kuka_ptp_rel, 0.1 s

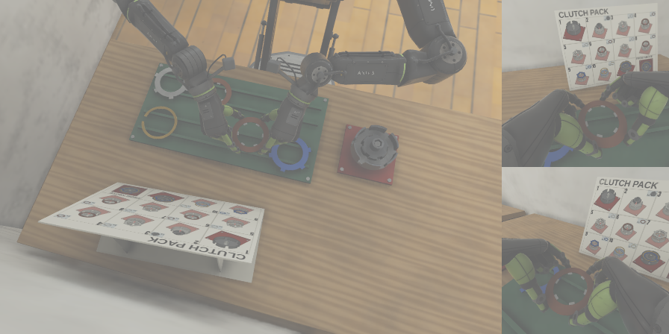R joints 83 44 -91 100 70 -38 65, 547 -57 68, -8 53 -84, 98 17 2, 58, tips 14 -4 125, 14 94 126, 6 43 67, -10 41 60, -21 40 54. L joints 74 33 -80 108 39 -64 101, 537 4 68, 10 -52 -85, -99 -17 -2, 57, tips 14 4 125, 14 -92 126, 6 -44 66, -10 -41 60, -21 -41 54. Torso joints 378. Base. Camera 873 87 881, -29 -11 -95, -25 97 -3

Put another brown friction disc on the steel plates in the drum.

R: PTP_REL {A1 0.77, A2 -0.78, A3 0.57, A4 0.19, A5 0.12, A6 -1.22, A7 0.88}
R: GRIP(43.6)
R: SET_little({little_x -0.2, little_y 0.5, little_z -0.9})
L: PTP_REL {A1 0.77, A2 1.06, A3 0.68, A4 0.82, A5 1.47, A6 -0.47, A7 -0.72}
L: GRIP(41.8)
